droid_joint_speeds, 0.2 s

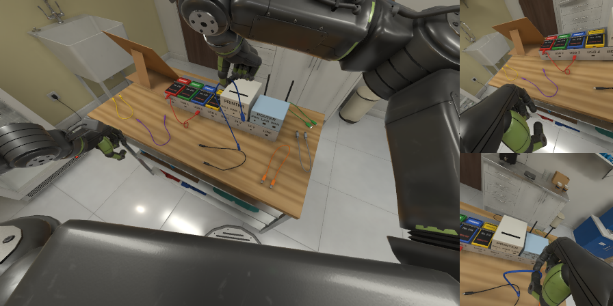R joints 106 4 -80 93 70 -112 120, 470 56 360, 9 15 -98, 82 -57 -1, 0, tips 18 36 106, 20 49 108, 7 45 63, -10 43 56, -22 42 51. L joints 66 111 -78 141 56 -49 77, 329 381 191, 10 -24 -97, -90 -43 1, 9, tips 17 -30 106, 18 -64 108, 7 -43 74, -10 -40 67, -22 -39 59. Torso joints 468. Base. Head 7 57. Camera 93 15 603, 54 6 -84, 12 -99 0

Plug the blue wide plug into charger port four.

[0.00, 0.02, 0.00, 0.02, 0.00, 0.00, 0.00, 1.00, 0.000, 0.000, 0.000, 0.000, 0.000, 0.000, 0.000, 0.000, 0.000, 0.000, 0.000, 0.000, 0.000, 0.000, 0.000, 0.00, -0.01, 0.01, 0.01, -0.01, -0.02, 0.02, 0.90, 0.000, 0.000, 0.000, 0.000, 0.000, 0.000, 0.000, 0.000, 0.000, 0.000, 0.000, 0.000, 0.000, 0.000, 0.000, 0.000, 0.000, 0.000, 0.00, 0.00, 0.00]
